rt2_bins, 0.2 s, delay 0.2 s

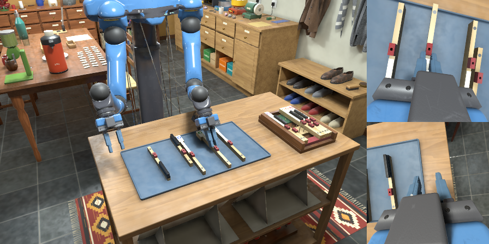R 653 -395 128, 61 1 -79, 2 -100 0, 34. L 697 7 43, 60 -1 -80, -1 -100 0, 12. Base. Camera 1559 -524 775, -78 35 -52, 43 90 -2

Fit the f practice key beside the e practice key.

0 128 128 128 128 128 128 162 129 137 150 128 128 128 255 128 128 128
